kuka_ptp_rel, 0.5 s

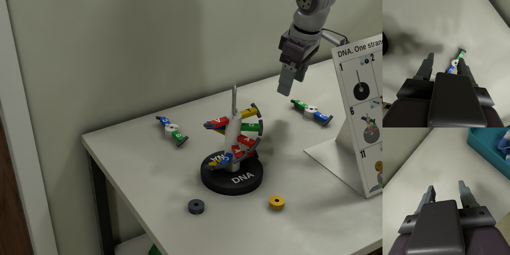R joints 69 26 44 101 -37 -29 9, 276 -559 1004, 46 -37 -80, -63 -78 0, 60. L joints -3 27 62 86 11 -6 16, 398 174 907, 20 1 -98, 39 -92 7, 60. Torso joints 859. Base. Camera -444 941 1522, 72 -42 -55, -52 -86 -1

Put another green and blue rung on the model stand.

R: PTP_REL {A1 0.01, A2 -0.18, A3 0.11, A4 0.15, A5 0.12, A6 -0.09, A7 -0.14}
L: PTP_REL {A1 -8.61, A2 13.40, A3 -8.08, A4 -7.18, A5 -6.77, A6 11.77, A7 -1.78}
